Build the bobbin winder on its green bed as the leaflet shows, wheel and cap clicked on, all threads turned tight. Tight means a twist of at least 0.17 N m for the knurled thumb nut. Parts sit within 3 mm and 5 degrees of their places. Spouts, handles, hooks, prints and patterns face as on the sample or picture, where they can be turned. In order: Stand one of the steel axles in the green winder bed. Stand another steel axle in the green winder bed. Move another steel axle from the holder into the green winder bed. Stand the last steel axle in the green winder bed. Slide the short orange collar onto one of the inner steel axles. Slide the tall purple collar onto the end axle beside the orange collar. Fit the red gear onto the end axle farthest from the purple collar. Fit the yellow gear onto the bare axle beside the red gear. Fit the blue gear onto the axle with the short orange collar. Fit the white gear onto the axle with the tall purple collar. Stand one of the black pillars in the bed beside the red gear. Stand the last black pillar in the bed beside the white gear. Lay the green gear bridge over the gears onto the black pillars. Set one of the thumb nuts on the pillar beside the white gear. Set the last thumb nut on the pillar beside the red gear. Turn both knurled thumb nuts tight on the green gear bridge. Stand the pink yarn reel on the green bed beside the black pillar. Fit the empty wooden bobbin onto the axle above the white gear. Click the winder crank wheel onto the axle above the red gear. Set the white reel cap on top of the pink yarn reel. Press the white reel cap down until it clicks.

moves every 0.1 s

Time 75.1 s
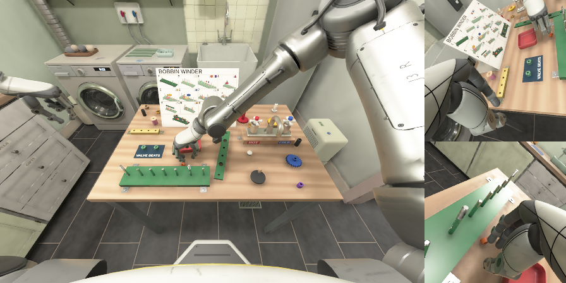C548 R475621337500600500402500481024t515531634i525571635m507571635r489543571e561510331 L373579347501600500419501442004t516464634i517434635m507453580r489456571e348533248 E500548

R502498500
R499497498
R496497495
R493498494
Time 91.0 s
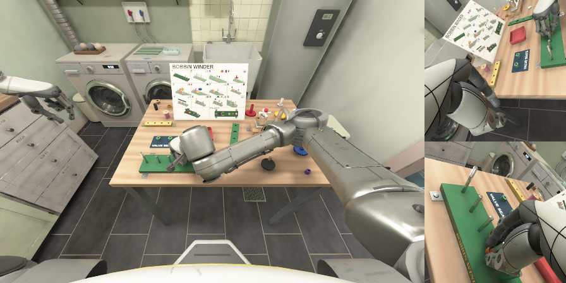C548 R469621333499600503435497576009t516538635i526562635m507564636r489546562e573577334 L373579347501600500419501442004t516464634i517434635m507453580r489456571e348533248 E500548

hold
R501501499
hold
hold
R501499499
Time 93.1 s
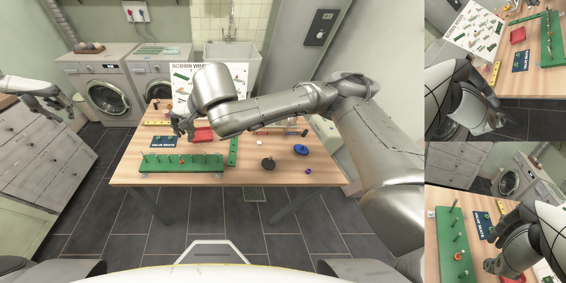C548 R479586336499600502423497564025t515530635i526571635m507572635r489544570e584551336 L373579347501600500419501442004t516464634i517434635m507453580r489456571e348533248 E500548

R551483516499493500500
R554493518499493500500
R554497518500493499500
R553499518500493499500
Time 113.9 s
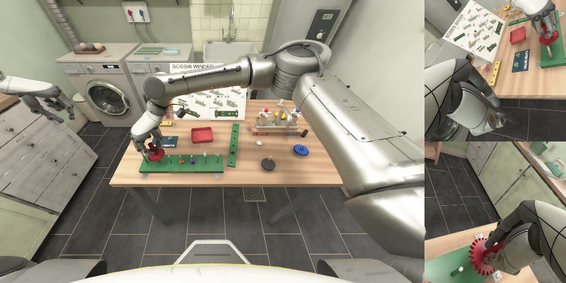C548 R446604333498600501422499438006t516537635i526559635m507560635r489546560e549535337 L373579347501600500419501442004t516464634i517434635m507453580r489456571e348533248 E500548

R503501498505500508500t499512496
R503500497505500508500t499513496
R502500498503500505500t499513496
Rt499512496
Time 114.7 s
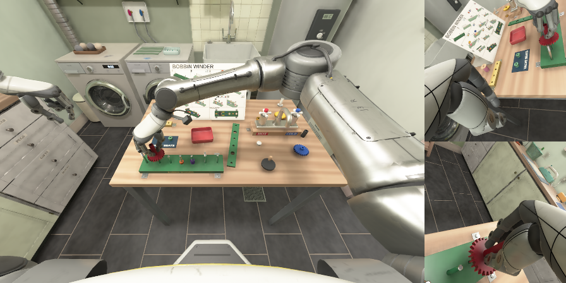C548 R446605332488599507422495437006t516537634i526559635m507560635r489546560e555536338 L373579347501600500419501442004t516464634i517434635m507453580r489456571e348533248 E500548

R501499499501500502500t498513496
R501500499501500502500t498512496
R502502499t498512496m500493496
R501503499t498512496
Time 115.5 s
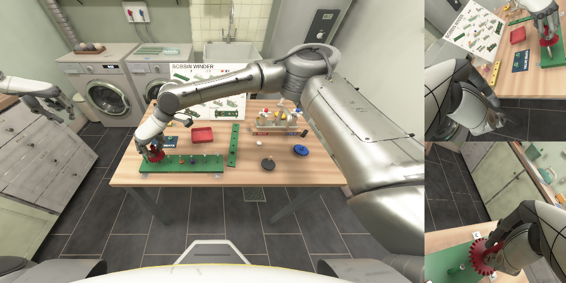C548 R446606332486599508422494437006t516537635i526559635m506559635r489546560e555537338 L373579347501600500419501442004t516464634i517434635m507453580r489456571e348533248 E500548

Rt498513496
R501500499t498512497
R501502499499500499500t498512497
R500506499499500497500t498513497
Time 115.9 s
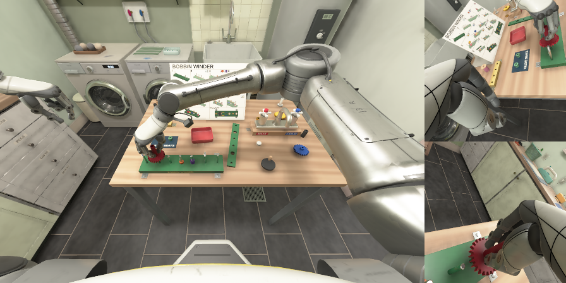C548 R446607332487599507422494437006t516537635i526559635m506559635r489546560e555538338 L373579347501600500419501442004t516464634i517434635m507453580r489456571e348533248 E500548

R500511499t498513496e491504500
R501516499t498513496e494506500
R501518499t498513496
R501518499t497512496
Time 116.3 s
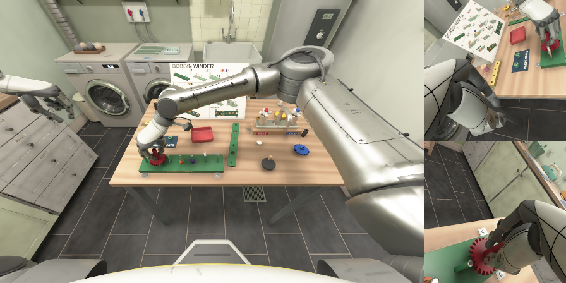C548 R446612332489599507422496437006t516537635i526559635m506559635r489546560e553539338 L373578347501600500419501442004t516464634i517434635m507453580r489456571e348533248 E500548

R501513499t497512496
R502509498t497512496
Rt497513496
Rt497513496
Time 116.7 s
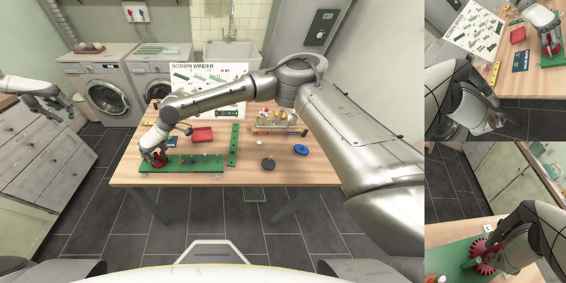C548 R446617332489599507422496437006t516537635i526559635m506559635r489546560e553542338 L373578347501600500419501442004t516464634i517434635m507453580r489456571e348533248 E500548

Rt497512496
Rt497512496
Rt498509497i499497499m500495498
Rt499503499i500499499m500498499
Rt500499500i500501500m500501500
hold
R501498499i500501500m500501500
R501491499500502500500t500499500i500501500m500501500
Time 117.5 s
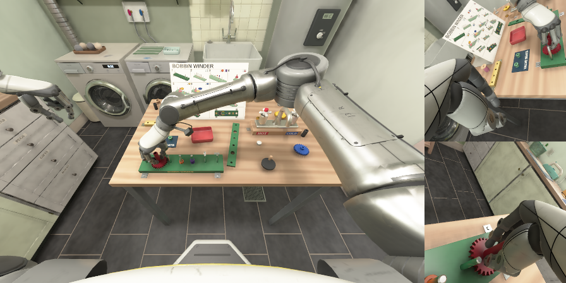C548 R446617332489599507422496437009t516535635i526561635m506561635r489546560e553542338 L373578347501600500419501442004t516464634i517434635m507453580r489456571e348533248 E500548

R500481499500504500500t500497500i500503500m500503500
R500466499500507500500t499494500i500508500m500508500r500499503e501474498
R501454499500509499500t499493499i500510500m500510500r500499506e504462495
R505448500499511499500t499492499i500512500m500512500r500499507e508458493
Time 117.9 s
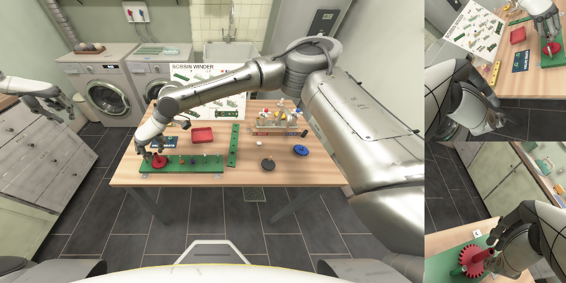C548 R446605332490599508417496445022t515530635i526568635m506568635r489545563e554532337 L373579347501600500419501442004t516464634i517434635m507453580r489456571e348533248 E500548

R509447503499512499500t499491499i500511500m500511500r500499506e512462492
R518450508499512500500t498490500i500511500m500511500r500499505e521466491
R528457513499511500500t498489500i500511500m500511500r500499504e528473491
R538469519499511499500t498489500i500511500m500511500e535481491
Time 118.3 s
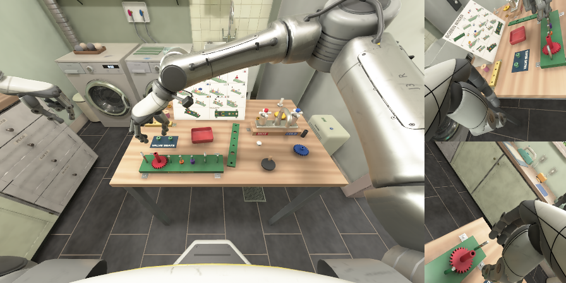C548 R453585336492599508409496460047t513519634i526582635m506582635r489544570e564516333 L373579347501600500419501442004t516464634i517434635m507453580r489456571e348533248 E500548

R545480523499512499500t498489500i500511500m500511500e539487491
R548491524499512499500t499492500i500509500m500509500e541494491
R549496525499512499500e540498490
R549500525499511499500e538500489
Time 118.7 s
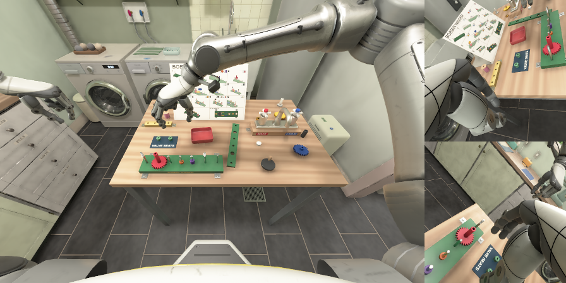C548 R471580346494600508403496476070t512508634i526594635m507594635r489544571e581512329 L373579347501600500419501442004t516464634i517434635m507453580r489456571e348533248 E500548

R549500526499511499500
R549499525499512499500
R550499525499512499500e533502487
R550499525500512499500e531502486
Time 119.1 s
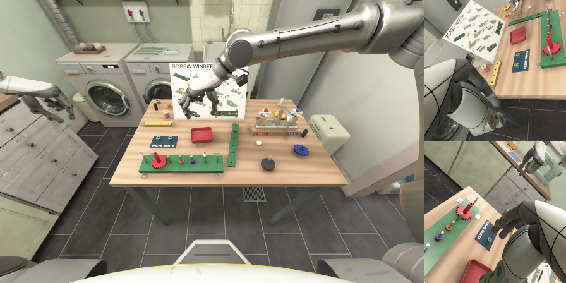C548 R492580358496600507400497493071t512508634i526594635m507595635r489544571e597512323 L373579347501600500419501442004t516464634i517434635m507453580r489456571e348533248 E500548

R549500525500512499500e528503486
R549500525499512499500e526504486
R549499526499511499500e524504486
R550499525499511499500e522504487
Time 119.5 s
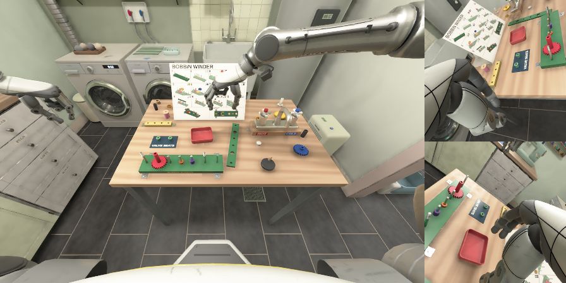C548 R512580369498600506400498510071t512508634i526594635m507595635r489544571e609514317 L372579347501600500419501442004t516464634i517434635m507453580r489456571e348533248 E500548

R550499525499512500500e520504487
R549499525500512500500
R549499525500511499500
R549499525499511499500
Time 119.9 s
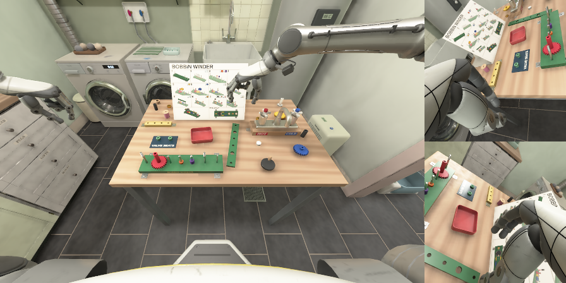C548 R532580380499600505403498526071t512508634i526594635m507595635r489544571e618516311 L372579347501600500419501442004t516464634i517434635m507453580r489456571e348533248 E500548

R549499526499512500500e511506493
R549499526499512500500e508503494
R550499525500512499500
R549500524500512499500
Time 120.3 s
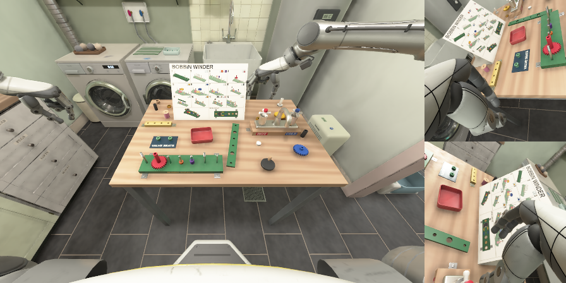C548 R552580391500600503409498542071t512508634i526594635m507595635r489544571e623518308 L372579347501600500419501442004t516464634i517434635m507453580r489456571e348533248 E500548

R550499525500512500500
R550499526499512500500e501506501
R549500526499512500500e498505504
R548504525499511500500e496508507
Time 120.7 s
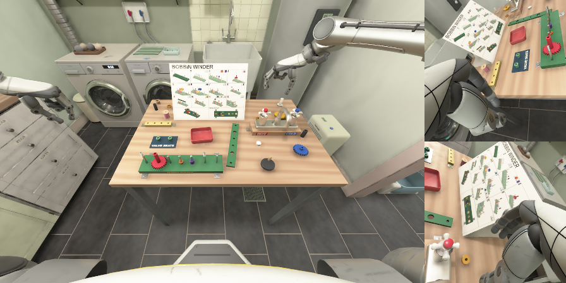C548 R572580402500600502418499557071t512508634i526594635m507595635r489544571e624520307 L372579347501600500419501442004t516464634i517434635m507453580r489456571e347533248 E500548

R547509524500511499500
R543521521500512499500
R536531518500512500500
R525543512500511500500
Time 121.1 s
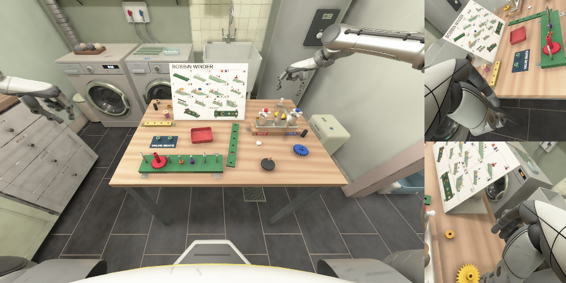C548 R590588412500600500429500570071t512508634i526594635m506595635r489544571e624527310 L372579347501600500419501442004t516464634i517434635m507453580r489456571e348533248 E500548

R515550508500509500500e497521508
R506552503e496522509
R501549500e496523509
R500539498
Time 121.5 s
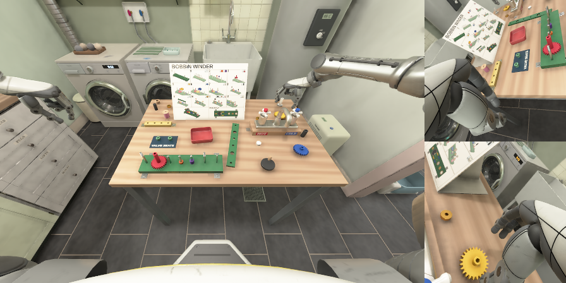C548 R594609414499600500434500575071t512508634i526594635m506595635r489544571e623535313 L372579347501600500419501442004t516464634i517434635m507453580r489456571e348533248 E500548

R500526498
R500513499
hold
R500499499
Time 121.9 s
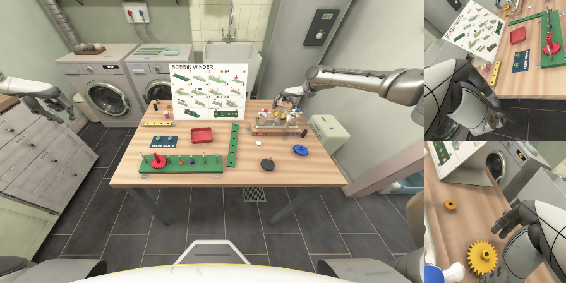C548 R594616414500600500434500575071t512508634i526594635m506595635r489544571e623540314 L372579347501600500419501442004t516464634i517434635m507453580r489456571e347533248 E500548

hold
hold
R500502499
R500507499
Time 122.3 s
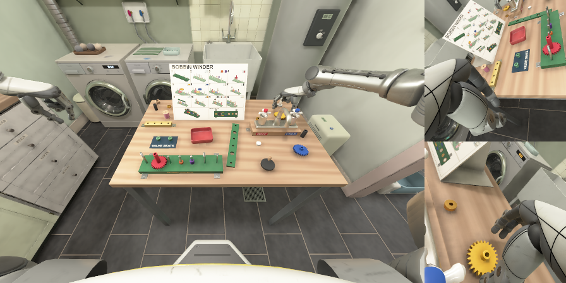C548 R594617414500600500434500575071t512508634i526594635m506595635r489544571e623540314 L372579347501600500419501442004t516464634i517434635m507453580r489456571e348533248 E500548

R500513499
R501517499
R501516499
R500511499
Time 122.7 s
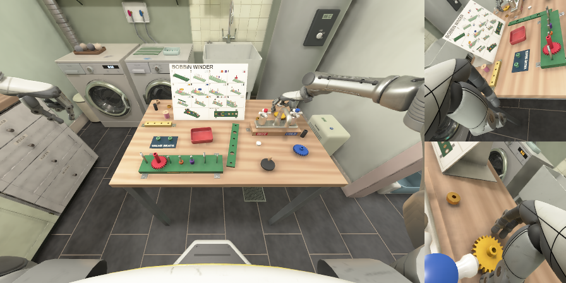C548 R594623414500600500434500575071t512508634i526594635m506595635r489544571e622544315 L372579347501600500419501442004t516464634i517434635m507453580r489456571e347533248 E500548

hold
hold
R500499499
hold
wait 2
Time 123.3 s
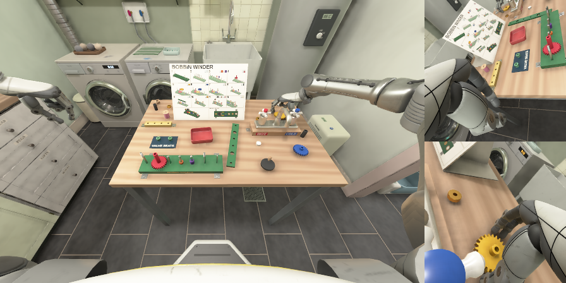C548 R594625414500600500434500575071t512508634i526594635m506595635r489544571e622544315 L372579347501600500419501442004t516464634i517434635m507453580r489456571e348533248 E500548

R501499498500501500500t501505500i500496500m500497500
Rt501506500i500494500m500495500
Rt501506500
Rt501505500i500495500m500495500
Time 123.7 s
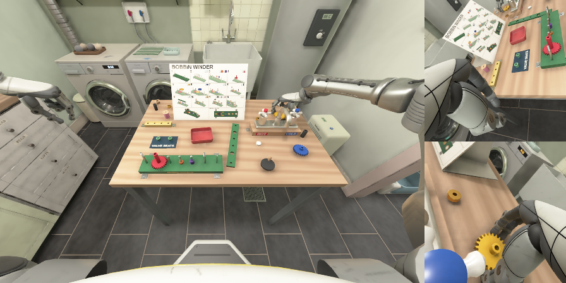C548 R594625414500600500435500576061t512513634i526589635m506590635r489544571e622544315 L372579347501600500419501442004t516464634i517434635m507453580r489456571e348533248 E500548

Ri500495500m500495500
Rt500499500i499500500m500495500
R500499499t500502500i499499500m500499500
R500498499t501509500i499497500m500498500r500500499
R500490499t501515499i500494500m500496499r500500497
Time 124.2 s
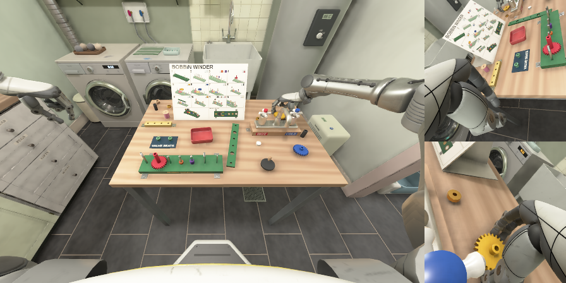C548 R594624414500600500435500576059t512513634i525588635m506588635r489544571e622544315 L372579347501600500419501442004t516464634i517434635m507453580r489456571e348533248 E500548

R500480499t501516499i500493500m500494499e498489501
R500465499t501515498i499491499m500493498r500500497e499481498
R500452499t501514498i499490499m500492499r500500497e500478497
R501444498t501514498r500500497e501476494
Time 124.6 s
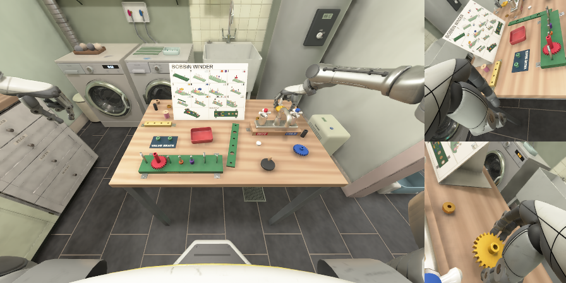C548 R594612414500600500435500576056t513515634i526588635m506587635r489544567e623537313 L372579347501600500419501442004t516464634i517434635m507453580r489456571e348533248 E500548

R500443498t501514498m500493499r500500497e499476495
R500443498t501515498r500501497e497476497
R496443497t501515498r500501497e496477497
R488448492t501515498r500501497e497477495
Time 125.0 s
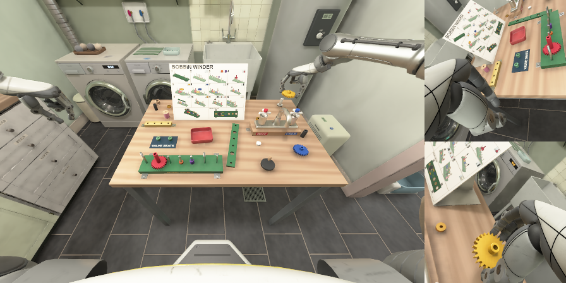C548 R593588414500600500435499576055t513515634i526587635m506586635r489545563e623526310 L372579347500600500419501442004t516464634i517434635m507453580r489456571e347533248 E500548

R479456486t501515498e499477492
R468470479t501515498r500501498e501478490
R460484475t501515498e502482490
R454498472t501515498r500501499e501486492
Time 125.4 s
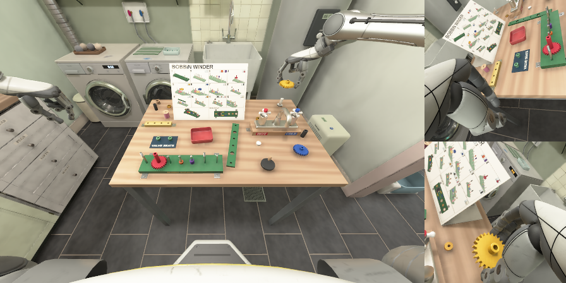C548 R581575407500600500435500576055t513515634i526587635m507586635r489546560e624516305 L372579347501600500419501442004t516464634i517434635m507453580r489456571e348533248 E500548

R453506472t501515498e499489495
R452510471t501515498e497490497
R453511471t501515498e495491500
R452510470t501515498e493492503
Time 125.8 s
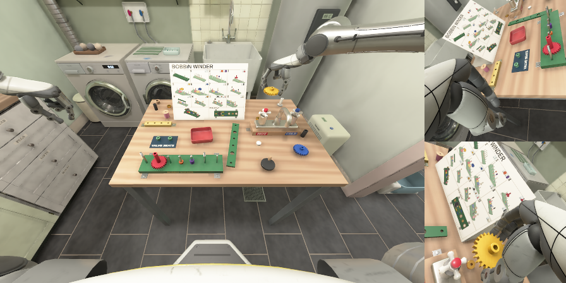C548 R561579395500600500435500576055t513515634i526587635m507586635r489546560e624511303 L372579347501600500419501442004t516464634i517434635m507453580r489456571e348533248 E500548

R452510470t500515498e491493506
R453511471t500515498e489494508
R453511471t500515498
R453511471t500515498
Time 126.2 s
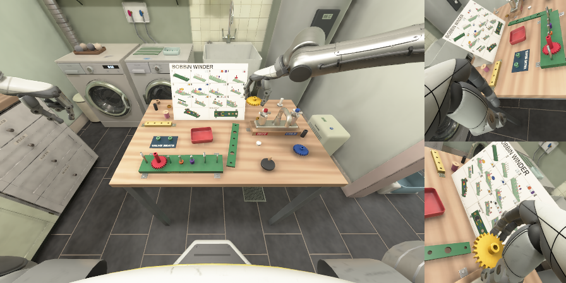C548 R541583383501600500435500576055t513515634i526587635m507586635r489546560e620508305 L372579347501600500419501442004t516464634i517434635m507453580r489456571e348533248 E500548

R453510471t500515498
R453511471t500515498
R453511471t500515498
R453511471t500515498e476508523
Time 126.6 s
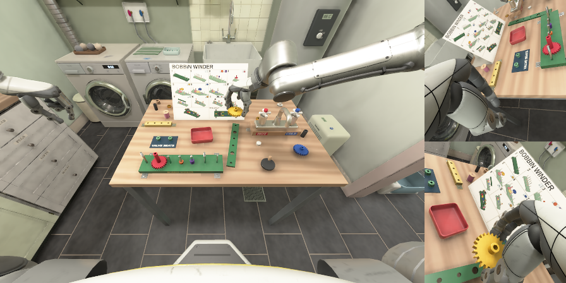C548 R521588371500600500435500576055t513515634i526587635m507586635r489546560e614511312 L372579347501600500419501442004t516464634i517434635m507453580r489456571e348533248 E500548

R453511471500499501500t500515498e474508523
R453511471t500515498e471510524
R453510471t500515498e467512525
R453510471t500515498e463511525
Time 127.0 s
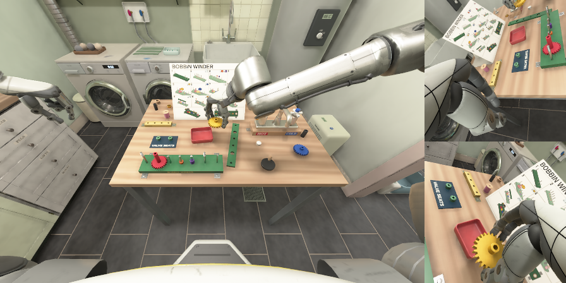C548 R501593359500600500434500576055t513515634i526587635m507586635r489546560e602514322 L372579347500600500419501442004t516464634i517434635m507453580r489456571e348533248 E500548

R453511471t500515498e459511524
R453511471t500515498e456511522
R453510471t500515498e453512520
R453510471t500515498e450511517
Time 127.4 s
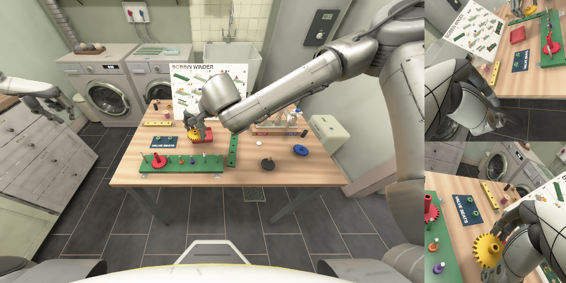C548 R481598347500600500435500576055t513515634i526587635m507586635r489546560e583518331 L372579347500600500419501442004t516464634i517434635m507453580r489456571e348533248 E500548

R454510471t500515498e448511514
R456511472t500515498e449513511
R459512475t500515498e451512508
R469512481t500515498e463514506
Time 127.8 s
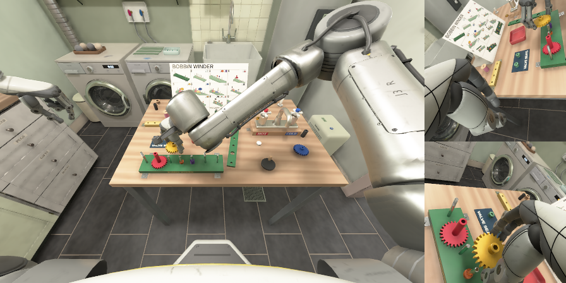C548 R463603336500600500435500576055t513515634i526587635m507586635r489546560e563522335 L373579347500600500419501442004t516464634i517434635m507453580r489456571e348533248 E500548

R481510487t500515498e474512503
R492506493t500515498
Rt500515498
Rt500515498
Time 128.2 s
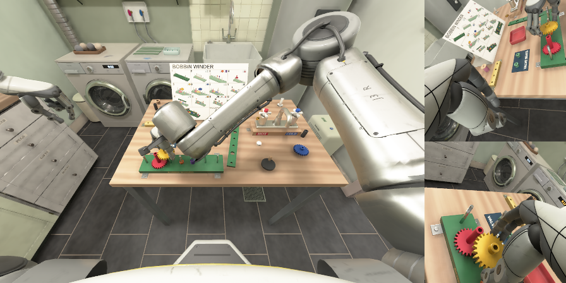C548 R457606333500600500434500576055t513515634i526587635m507586635r489546560e556525336 L373579347501600500419501442004t516464634i517434635m507453580r489456571e348533248 E500548

Rt500515498
Rt500515498
R502501500500500501500t500515498
R504503501499500502500t500515498
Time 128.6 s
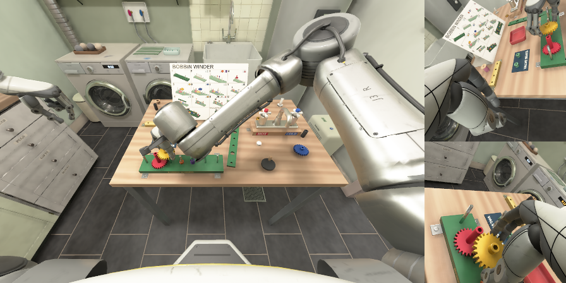C548 R457606333499600500434499576055t513515634i526587635m507586635r489546560e557526336 L373579347501600500419501442004t516464634i517434635m507453580r489456571e348533248 E500548

R504504500t500515498
R502504499t500515498
R501504499t500515498
R500503499t500515498
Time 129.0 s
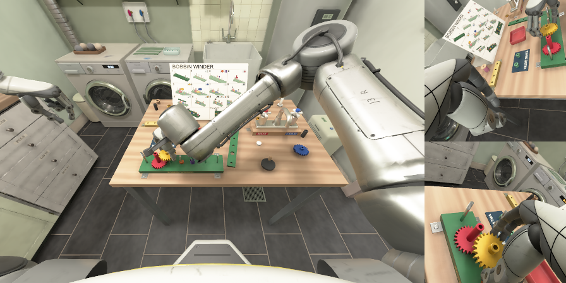C548 R458608333498600499434499576055t513515634i526587635m507586635r489546560e558528337 L373579347501600500419501442004t516464634i517434635m507453580r489456571e348533248 E500548

Rt500515498
R501500499t500515498
Rt500515498
Rt500515498
Rt500515498
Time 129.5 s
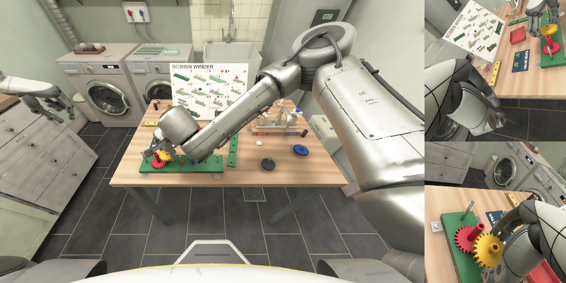C548 R458609333498600499434499575055t513515634i526587635m507586635r489546560e558529337 L373579347501600500419501442004t516464634i517434635m507453580r489456571e348533248 E500548

R501501499500504500500t500515498
R501504499500509500500t500515498
R501507499500516500500t500515498
R501510498500521500500t500515498e477509500
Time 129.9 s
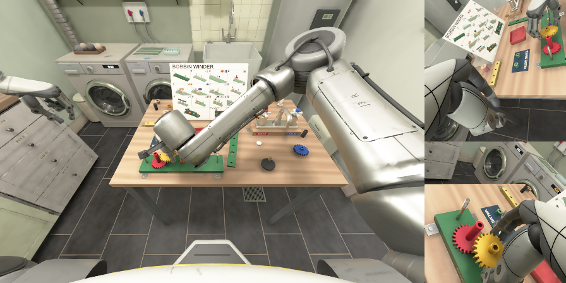C548 R458611333498600499448500585055t513515634i526587635m507586635r489546560e555531337 L373579347501600500419501442004t516464634i517434635m507453580r489456571e348533248 E500548

R501511498500525500500t500515498e472509499
R501511498500526500500t500515498e473510499
R501512498501523500500t500515498
R501513498501519500500t500515498
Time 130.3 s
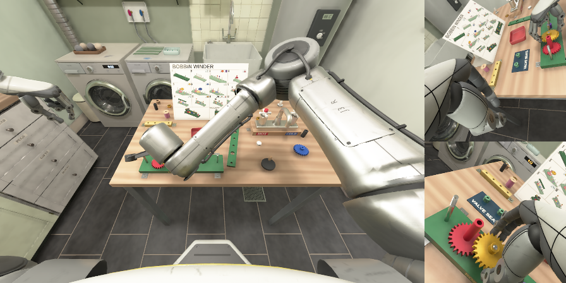C548 R458616333497600500479499598055t513515634i526587635m507586635r489546560e545535337 L373579347501600500419501442004t516464634i517434635m507453580r489456571e348533248 E500548

R501512499500511499500t500515498
R501509499500504500500t500515498
Rt500515498
R501501499t500515498
